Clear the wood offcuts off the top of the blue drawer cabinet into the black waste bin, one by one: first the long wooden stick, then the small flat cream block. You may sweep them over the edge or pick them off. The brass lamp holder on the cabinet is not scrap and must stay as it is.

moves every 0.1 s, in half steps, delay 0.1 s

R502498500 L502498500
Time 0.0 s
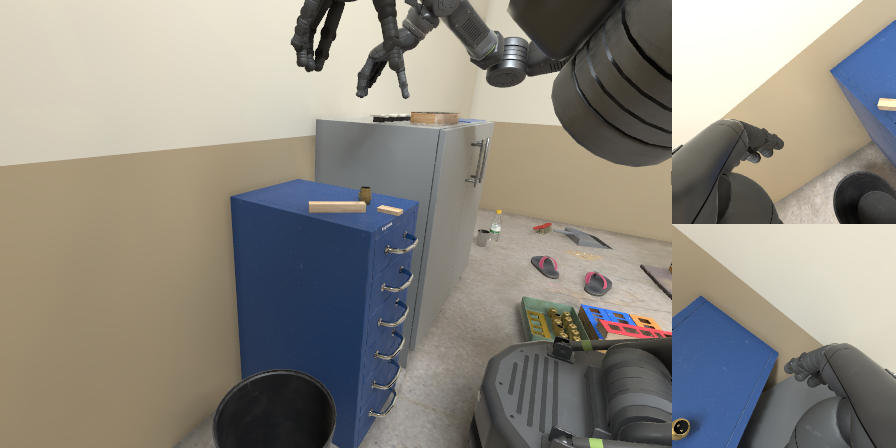C519 R527495468500600500415500553096t515488623i521606624m504606625r487607622l472604602e611472497 L505488372500600500585500447096t515512623i521394624m504394625r487393622l472396602e552492308

R502494500 L502500500
Re494504502 L502510502e500502490
Re490512504 L502520502e497508486
R504498502e484520507 L502528502e493516484
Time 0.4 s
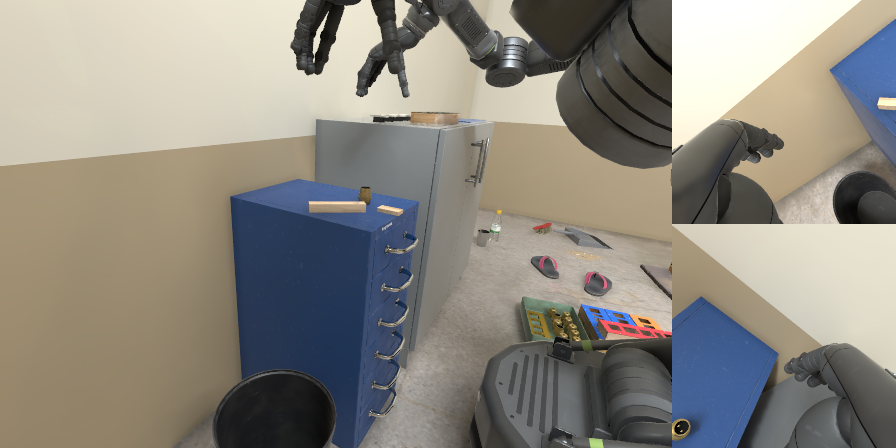C519 R527495468500600500415500553096t515488623i521606624m504606625r487607622l472604602e610473497 L505491372500600500585500447096t515512623i521394624m504394625r487393622l472396602e552493306

Re482522507 L500530502500500500500e493520486
Re478526507 L502536500e491526486
Re476524507 L502534500e491526486
Re478524507 L504530500e493522486
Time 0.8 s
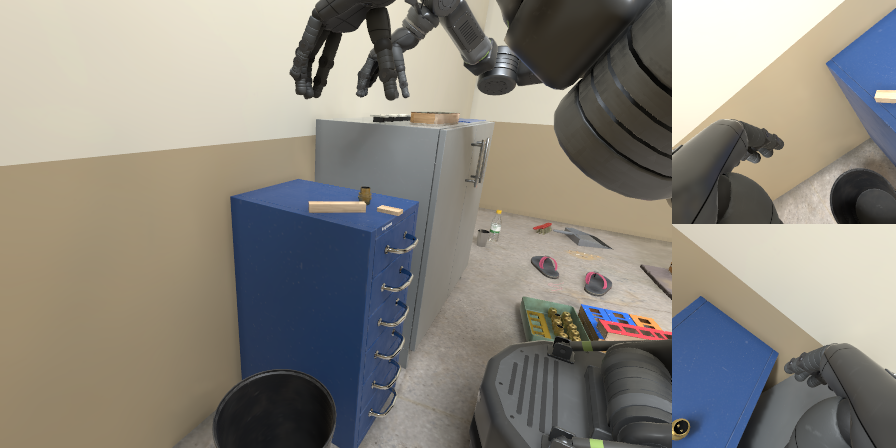C519 R527495468500600500415500553096t515488623i521606624m504606625r487607622l472604602e606479499 L505499372501600500585499447096t515512623i521394624m504394625r487393622l472396602e551498303

R502496500e480520505 L504524500e495516484
Re484516503 L504516500e497508484
R502500500 L504510500e499498484
L504498500e501490486
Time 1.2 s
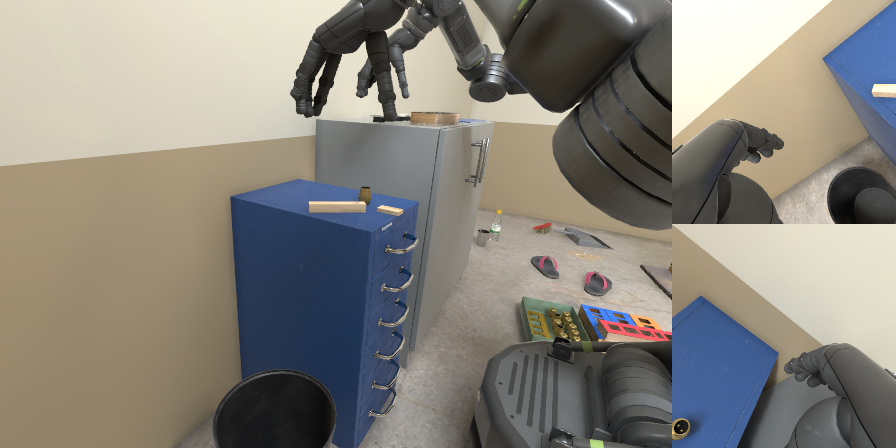C519 R527495468500600500415500553096t515488623i521606624m504606625r487607622l472604602e603482500 L505503372500600500585500447096t515512623i521394624m504394625r487393622l472396602e550500300

hold
hold
L502500500500500500500
hold
